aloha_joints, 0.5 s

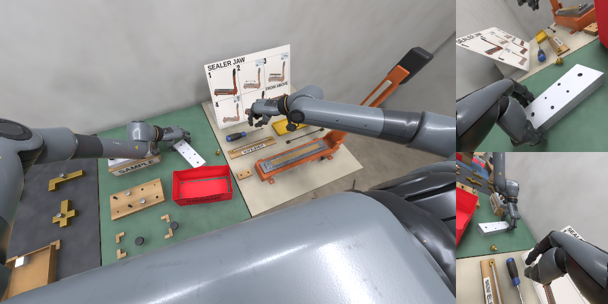R joints 10 81 -36 121 77 -25 -12, 506 -246 176, 14 14 -98, 67 71 20, 0, tips 17 37 124, 24 56 125, 6 44 75, -13 40 67. L joints 75 35 -129 71 46 16 43, 593 70 25, 3 -6 -100, -40 92 -7, 54, tips 16 -9 123, 27 -81 125, 6 -79 125, -14 -43 56. Torso joints 800. Base. Camera 113 -19 718, 48 -14 -87, -28 -96 0
[1.316, 0.603, -2.253, 1.240, 0.801, 0.276, 0.752, 0.56, 0.016, -0.009, 0.123, 0.027, -0.081, 0.125, 0.006, -0.079, 0.125, -0.014, -0.043, 0.056, 0.179, 1.410, -0.633, 2.119, 1.339, -0.434, -0.204, 0.00, 0.017, 0.037, 0.124, 0.024, 0.056, 0.125, 0.006, 0.044, 0.075, -0.013, 0.040, 0.067, 0.800, 0.000, 0.000, 0.000]

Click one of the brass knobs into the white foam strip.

[1.311, 0.601, -2.252, 1.234, 0.801, 0.280, 0.750, 0.81, 0.017, 0.001, 0.123, 0.028, -0.094, 0.125, 0.006, -0.093, 0.125, -0.014, -0.040, 0.063, 0.179, 1.410, -0.633, 2.118, 1.339, -0.435, -0.204, 0.00, 0.017, 0.037, 0.124, 0.024, 0.056, 0.125, 0.006, 0.044, 0.075, -0.013, 0.040, 0.067, 0.800, 0.000, 0.000, 0.000]
